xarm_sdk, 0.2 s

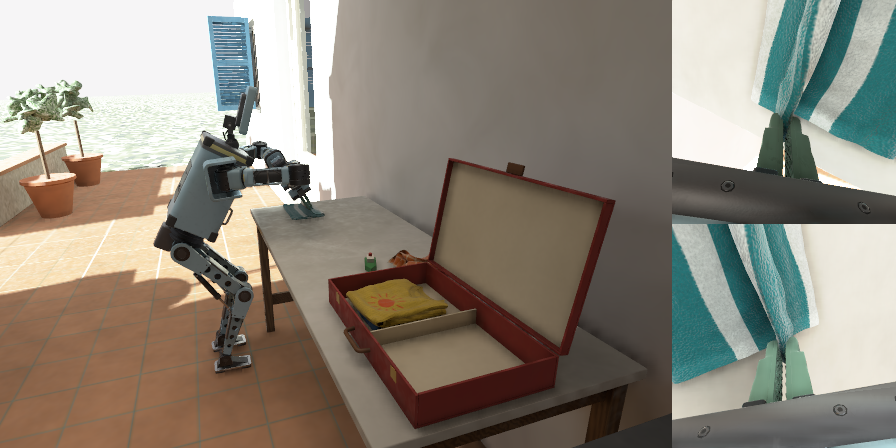R 489 -97 868, 47 -2 -88, 88 -2 47, 6. L 498 148 866, 47 -3 -88, -88 3 -47, 4. Base. Camera -73 -2227 1480, 30 90 -31, 94 -33 -3
right.set_servo_cartesian([489.2, -97.3, 867.9, 151.7, 0.4, 88.5])
right.set_gripper_position(44)
left.set_servo_cartesian([497.5, 147.8, 865.8, -151.9, -0.5, -92.2])
left.set_gripper_position(33)
base.move(0.0, 0.0, 0.0)

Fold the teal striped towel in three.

right.set_servo_cartesian([475.8, -96.3, 857.6, 149.0, 0.6, 88.5])
right.set_gripper_position(54)
left.set_servo_cartesian([484.6, 147.4, 856.6, -149.6, -0.5, -92.2])
left.set_gripper_position(0)
base.move(-0.1, 0.0, 0.0)
